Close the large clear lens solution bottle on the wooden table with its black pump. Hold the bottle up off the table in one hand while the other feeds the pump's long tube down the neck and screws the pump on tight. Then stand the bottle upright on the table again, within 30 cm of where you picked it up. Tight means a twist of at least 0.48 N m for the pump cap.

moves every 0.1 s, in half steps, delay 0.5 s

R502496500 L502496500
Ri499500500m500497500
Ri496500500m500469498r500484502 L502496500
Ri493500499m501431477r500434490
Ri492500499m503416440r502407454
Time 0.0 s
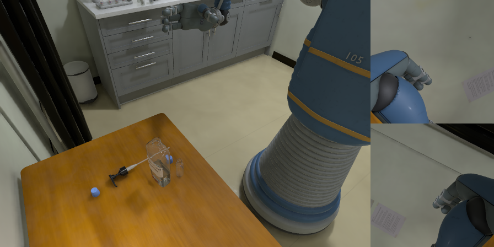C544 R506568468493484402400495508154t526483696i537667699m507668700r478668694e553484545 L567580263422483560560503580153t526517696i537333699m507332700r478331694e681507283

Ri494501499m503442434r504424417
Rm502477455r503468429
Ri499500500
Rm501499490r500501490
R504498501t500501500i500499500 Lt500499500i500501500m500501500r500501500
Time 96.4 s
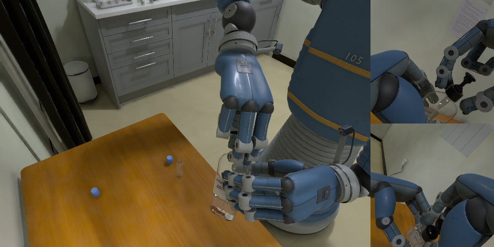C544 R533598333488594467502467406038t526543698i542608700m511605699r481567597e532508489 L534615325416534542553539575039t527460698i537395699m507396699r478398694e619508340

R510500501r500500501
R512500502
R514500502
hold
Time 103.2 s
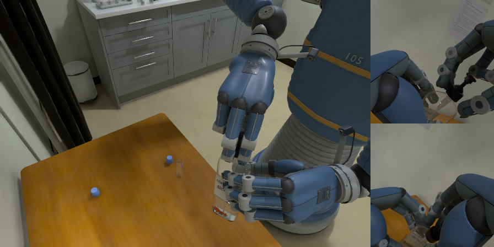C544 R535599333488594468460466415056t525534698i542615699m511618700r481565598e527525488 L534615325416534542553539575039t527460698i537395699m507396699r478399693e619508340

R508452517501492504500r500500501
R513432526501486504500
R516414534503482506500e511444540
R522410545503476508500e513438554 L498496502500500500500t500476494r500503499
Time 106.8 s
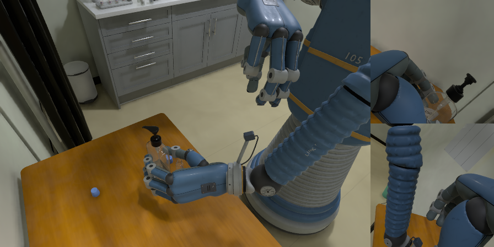C544 R547573357488594468509468406070t526527698i542622700m511623700r481565607e534502516 L482633353434527570574505567039t526460698i537395699m507396699r478398693e611534341

hold
Lt500479495i500511497m501506498
L502492500t500490498i500505499m500503499r500501500
Lt500501500i500499500m500499500r500499500
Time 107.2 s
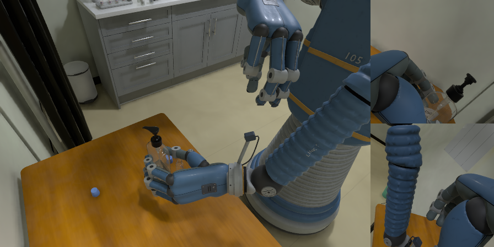C544 R547573357488594468509469406070t526527698i542622700m511623700r481565607e534502515 L483633352434527570574505567039t526460698i537395699m507396699r478398693e611534341

Lt500501500i500498500m500498500r500498500
L504494499t500502500i500497500m500497500r500497500
Lt500503500i500496500m500496500r500496500
L506496499t501508500i500490500m500488500r500486500
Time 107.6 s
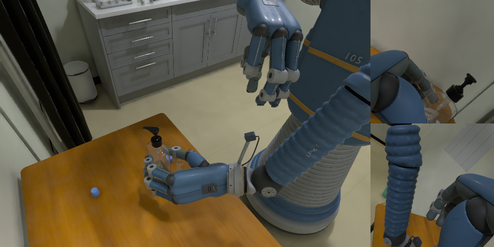C544 R547573357488594468509468406070t526527698i542622700m511623700r481565606e534502515 L483633352434527570574505567039t526461698i537395699m507396699r478398693e611534341

Lt501516500i500482501m500483500r500480500
Lt500521500i500477501m500477500r500474500
L504496499t500517500i500480500m500480500r500479500
L509494493m500487500
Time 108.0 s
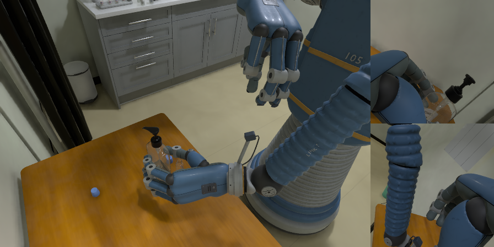C544 R547573357488594468509468406070t526527698i542622700m511623700r481565607e534502515 L482633352434527570574505567047t526464698i537391699m507392699r478394694e611534341

L516492486
L530486472
L544480457e511490475
L558468441e519476464
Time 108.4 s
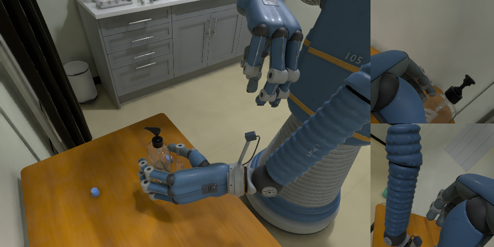C544 R547573357488594468509468406070t526527698i542622700m511623700r481565607e534502515 L483633352434527570574505567093t526486698i537366700m507367699r478365694e612534341

L568458430e526464459
L570446427e530456456
L568438430e532452458
L556444443
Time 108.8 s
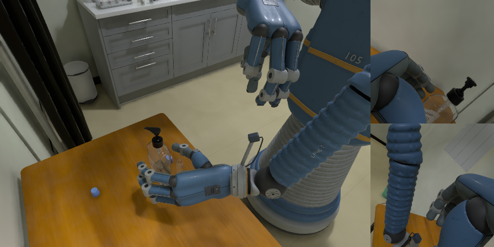C544 R547573357488594468509468406070t526527698i542622700m511623700r481565606e534502515 L486632349434527570573505568101t526489698i537361699m507361699r478361694e613531339

L542454459
L526472475
R504498501 L514484488
hold
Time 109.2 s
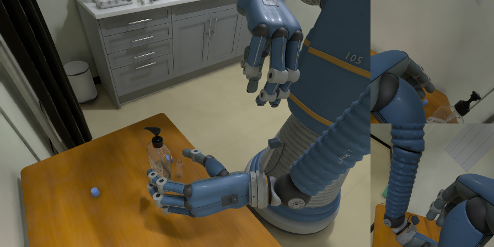C544 R547573357488594468509468406070t526527698i542622700m511623700r481565607e534502516 L496625338433527569573505568101t526489698i537361699m507361699r478361694e617523333

hold
hold
hold
hold
